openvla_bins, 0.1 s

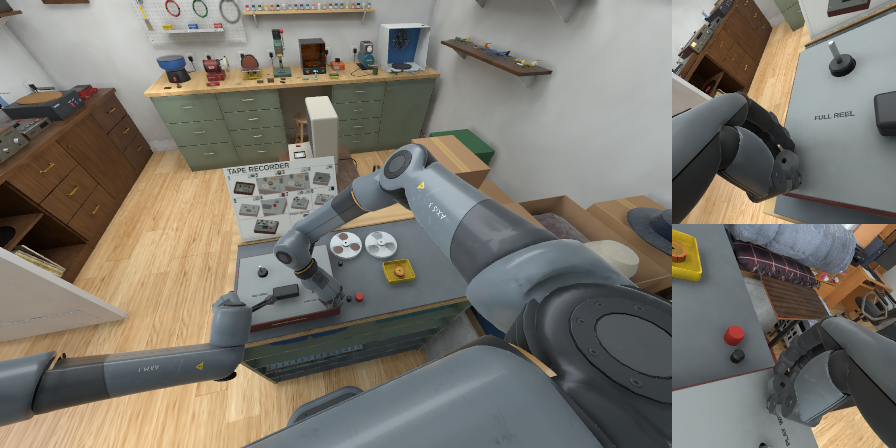R -20 224 691, 0 66 75, 82 43 -38, 20, tips 17 28 124, 25 66 124, 6 63 125, -13 40 66. L -277 265 657, -1 66 75, 72 52 -46, 20, tips 17 -29 123, 25 -65 125, 6 -65 125, -14 -59 121. Base. Head -19 49. Camera 753, 0 -66 -75

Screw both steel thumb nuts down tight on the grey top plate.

128 128 128 128 149 152 14 129 131 127 128 126 127 128 127 127 128 128 127 128 127 129 129 149 152 11 128 125 127 128 129 127 128 129 127 128 128 128 128 128 128 128 128
